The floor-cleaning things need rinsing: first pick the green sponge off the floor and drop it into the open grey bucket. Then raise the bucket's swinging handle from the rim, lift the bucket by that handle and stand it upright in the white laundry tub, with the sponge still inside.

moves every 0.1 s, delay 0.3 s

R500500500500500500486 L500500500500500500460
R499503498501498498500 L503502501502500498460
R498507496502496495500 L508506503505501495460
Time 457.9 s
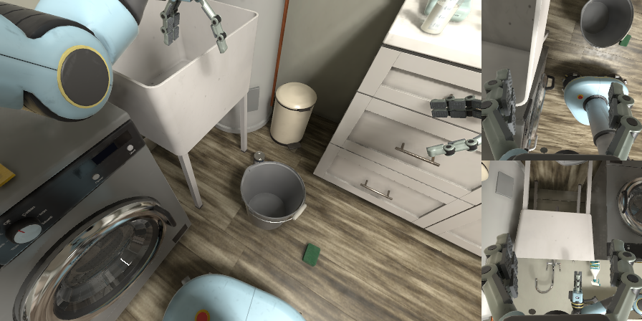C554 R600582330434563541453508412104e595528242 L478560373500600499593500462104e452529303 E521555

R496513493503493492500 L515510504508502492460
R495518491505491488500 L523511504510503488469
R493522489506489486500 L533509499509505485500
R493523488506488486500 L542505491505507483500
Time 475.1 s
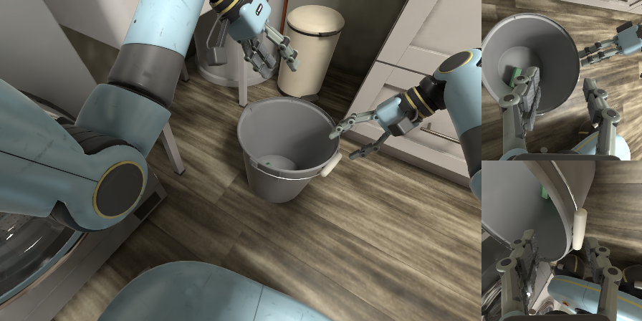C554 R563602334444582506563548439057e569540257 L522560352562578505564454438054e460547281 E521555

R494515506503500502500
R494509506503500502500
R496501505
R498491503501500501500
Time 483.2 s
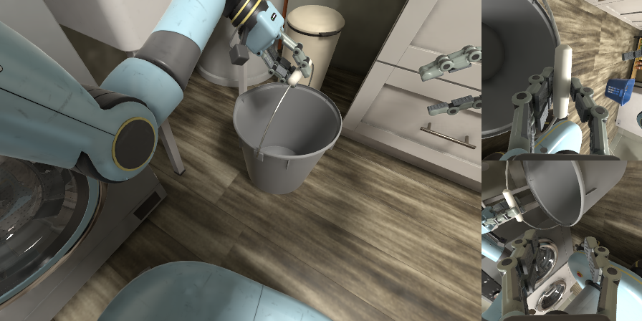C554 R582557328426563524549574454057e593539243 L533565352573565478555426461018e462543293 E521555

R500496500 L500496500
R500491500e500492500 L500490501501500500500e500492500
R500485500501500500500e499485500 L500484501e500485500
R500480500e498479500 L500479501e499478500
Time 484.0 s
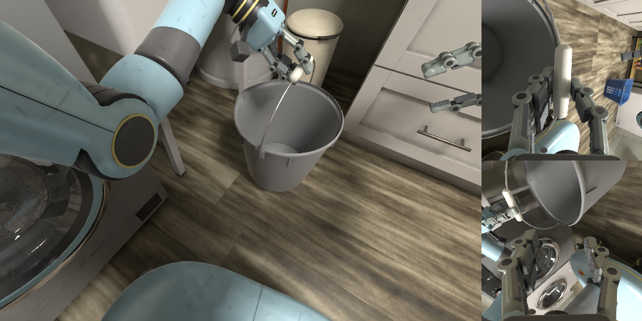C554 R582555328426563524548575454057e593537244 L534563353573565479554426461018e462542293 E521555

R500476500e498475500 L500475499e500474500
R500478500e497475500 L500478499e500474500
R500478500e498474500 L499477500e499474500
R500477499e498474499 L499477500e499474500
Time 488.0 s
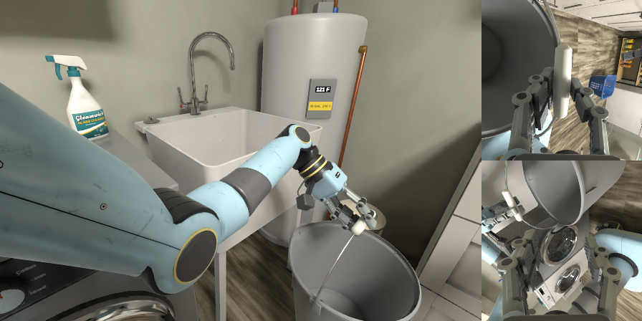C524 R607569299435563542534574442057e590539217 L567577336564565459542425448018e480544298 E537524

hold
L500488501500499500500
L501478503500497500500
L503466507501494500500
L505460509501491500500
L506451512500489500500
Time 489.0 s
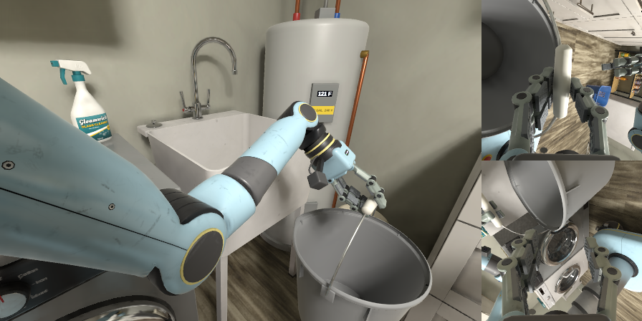C523 R607569299435563543534574442057e590540217 L570557341568566468550426455018e483542300 E537524

L504444513501485498500
L504444513501485498500
L504444513501486499500
L503445514500486499500
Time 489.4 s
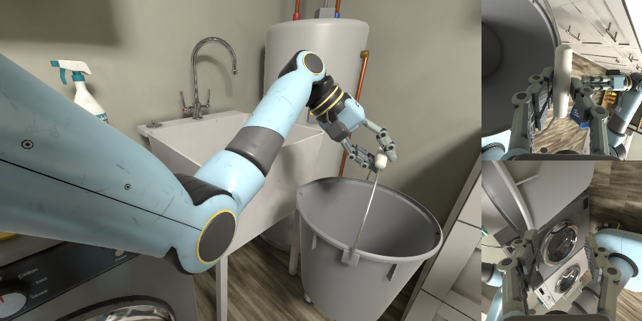C523 R607569299435563543534574442057e590540217 L572532347574565486559426468018e487538303 E537524

L502444515501485499500
L501444515501485499500
L500444515501485500500
L499445516501485500500
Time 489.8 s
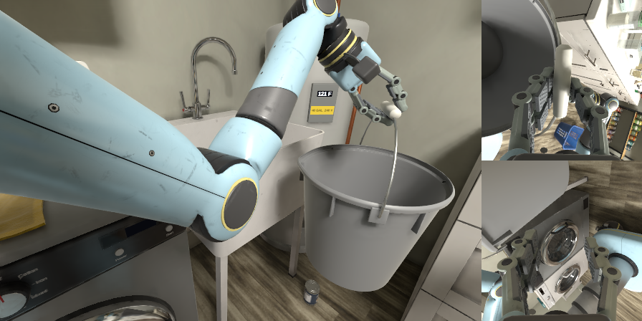C523 R607569299435563543534574442057e590540217 L573513352576565499564426480018e494529308 E537524

L497445517502485499500
L494445518502485499500
L491446519501484499500
L488448521501484499500
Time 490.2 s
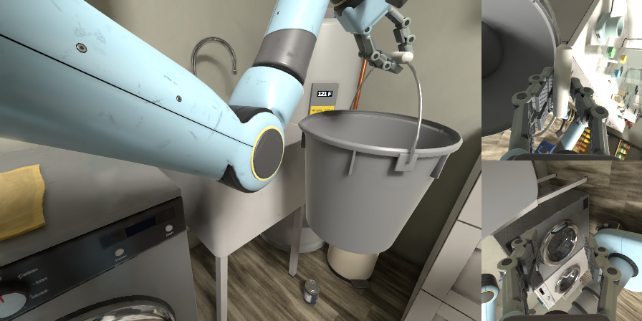C523 R607569299435563543534574442057e590540217 L573488360573565518567426495018e502515313 E537524

L485450523501485500500
L481452527501485500500
L477455529501485499500
L473461532501486499500
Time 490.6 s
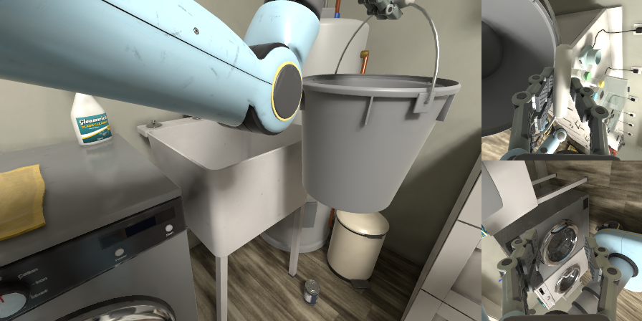C523 R607569299435563543534574442057e590540217 L570470367569565532567426508018e505499319 E537524

L470465535501486500500
L467470537501487500500
L465475538501488500500
L463481539501489499500
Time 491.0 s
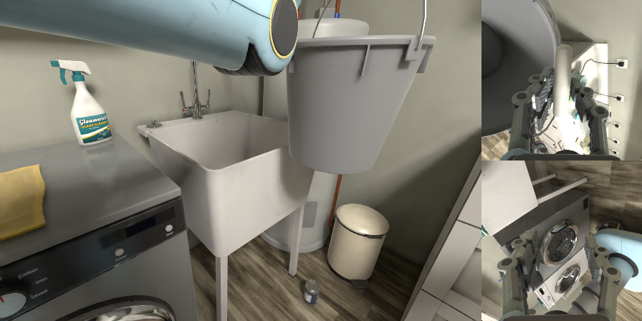C523 R607569299435563543534574442057e590540217 L559451382559565547563426524018e501484326 E537524

L461486540501489500500
L460492539501489500500
L460496539501489500500
L459502538501490500500
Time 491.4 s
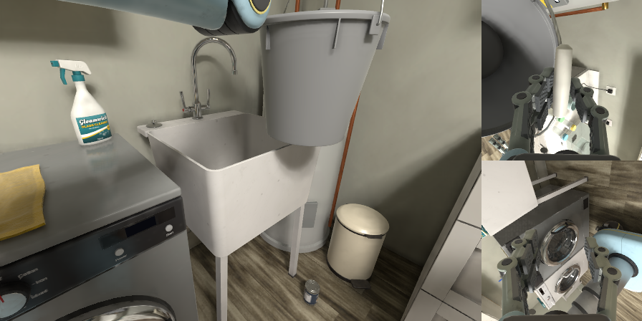C523 R607569299435563543534574442057e590540217 L546444397552565555559426532018e493474333 E537524

L459507538501491501500
L460514536501491501500
L461519534501491500500
L463526531501491500500
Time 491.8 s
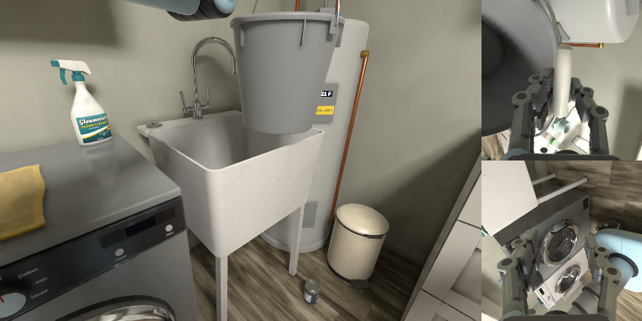C523 R607569299435563543534574442057e590540217 L530443413543565563554426540018e483472338 E537524

L466531529500491500500
L470538525500492500500
L474542522500492500500
L478546517500493500500
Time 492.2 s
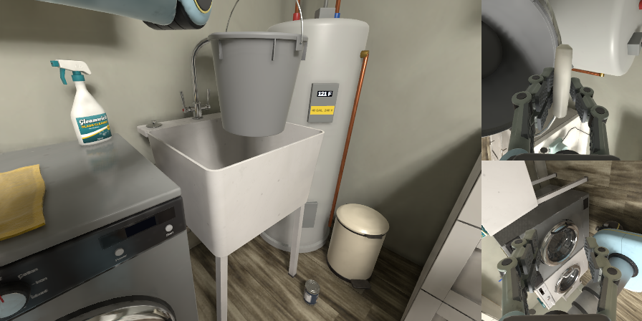C523 R607569299435563543534574442057e590540217 L515453428535564568548425546018e474477341 E537524

L483549513500494500500
L488551509500495500500
L492553505500496501500
L497553501500497501500
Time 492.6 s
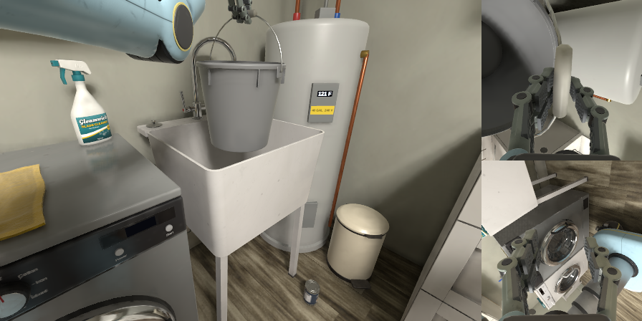C523 R607569299435563543534574442057e590540217 L504474437527564571542425551018e467490342 E537524

L500553497
L502551495499499500500
L503549493499499500500
L504544492
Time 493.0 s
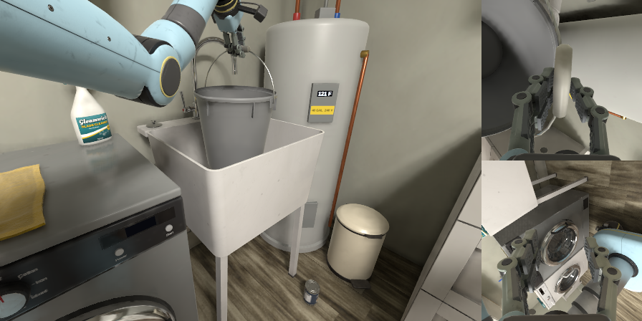C523 R607569299435563543534574442057e590540217 L502496439524564573540425553018e462506338 E537524

L504538492
L503530494
L502525495
L501520496
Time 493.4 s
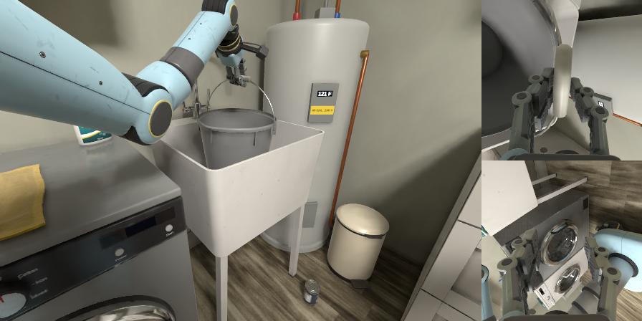C523 R607569299435563543534574442057e590540217 L504514437523565572539426554018e459517333 E537524

L500517496
L500511498
L499509498
hold
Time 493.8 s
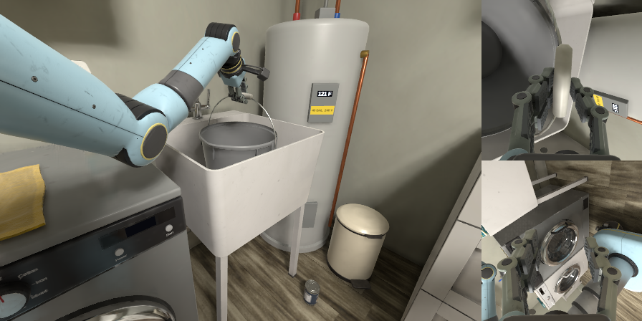C523 R607569299435563543534574442057e590540217 L505525435523565572539426554018e457522330 E537524

L500506499
hold
hold
L500504499499500500540
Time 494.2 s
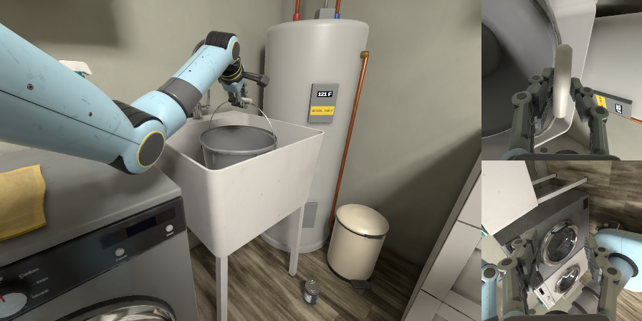C523 R607569299435563543534574442057e590540217 L504526435523564573539425553018e457524330 E537524

L499501499499500500540
L499498500499500500540
L499495499500500500540
L499497499500500500540
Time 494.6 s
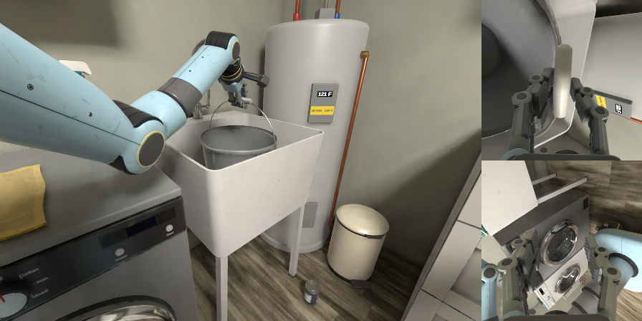C523 R607569299435563543534574442057e590540217 L504527435523565573539425554024e457524330 E537524

L499498498500500500540
L498491492500500500533
L496484485
L494478480
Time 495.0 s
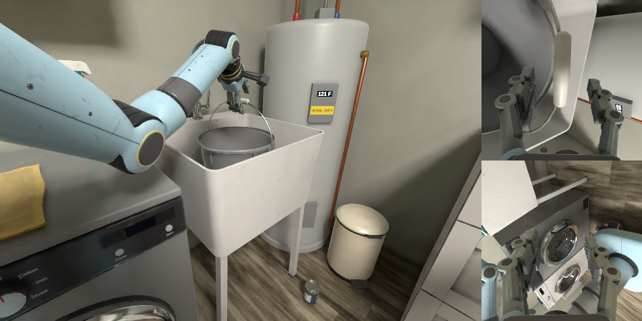C523 R607569299435563543534574442057e590540217 L504526435523565573539426554085e456523330 E537524

L493476477
L492470474
L491465471
L490461469
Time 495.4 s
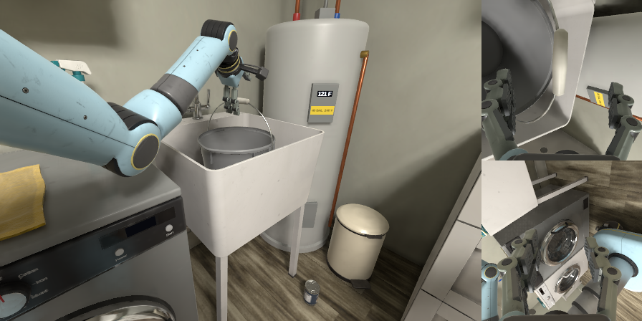C523 R607569299435563543534574442057e590540217 L502519429523565573539425554104e453525329 E537524

L490460469
L491462471
L492467475
L494475481
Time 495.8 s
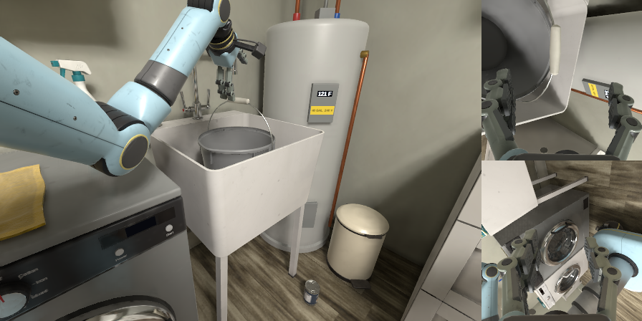C523 R607569299435563543534574442057e590540217 L498505417523564573539425554104e449523331 E537524

L496483487
L498491493
hold
hold
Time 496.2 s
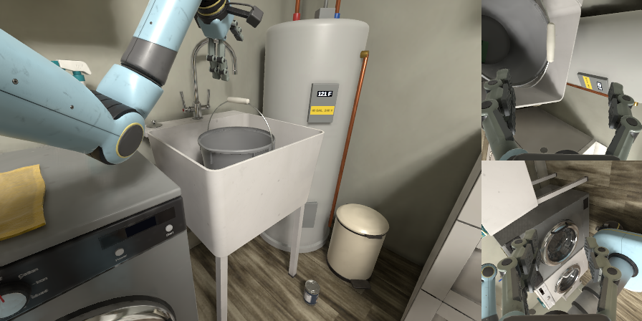C523 R607569299435563543534574442057e590540217 L495493408523564573539425554104e448519333 E537524

hold
hold
hold
hold
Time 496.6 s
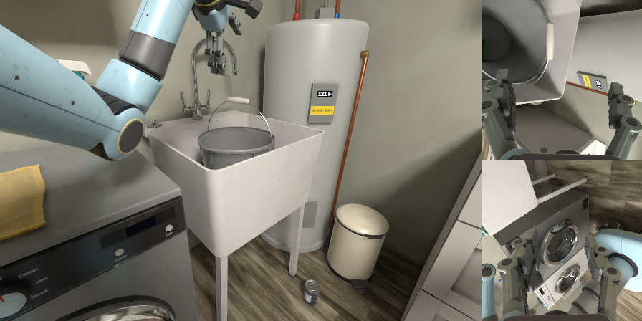C523 R607569299435563543534574442057e590540217 L495492407523565573539425554104e448519333 E537524

hold
hold
hold
hold
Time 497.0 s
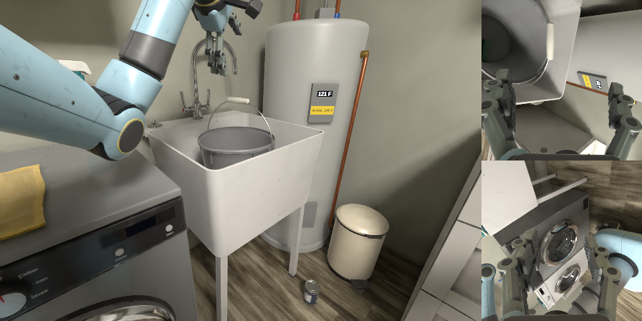C523 R607569299435563543534574442057e590540217 L495492407523565573539426554104e448519333 E537524

hold
hold
hold
hold
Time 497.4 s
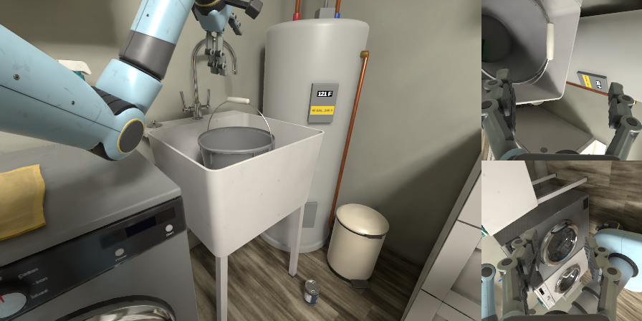C523 R607569299435563543534574442057e590540217 L495492407523565573539426554104e448519333 E537524

done
